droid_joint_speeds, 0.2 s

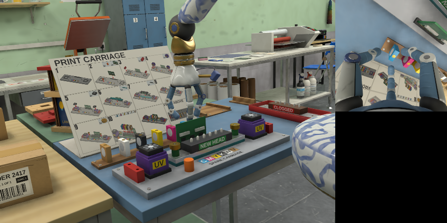R joints -12 40 3 93 -3 48 -74, 551 124 55, 0 0 -100, 0 100 0, 52, tips 0 -34 146, 29 17 146, -29 17 147. Torso joints 517. Base. Camera -181 703 304, 80 -55 -24, -59 -81 -8

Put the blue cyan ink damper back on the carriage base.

[-0.01, 0.11, 0.00, -0.01, -0.01, -0.10, 0.01, 0.64, 0.000, 0.000, 0.000, 0.000, 0.000, 0.000, 0.000, 0.000, 0.000, 0.000, 0.000, 0.000, 0.00]
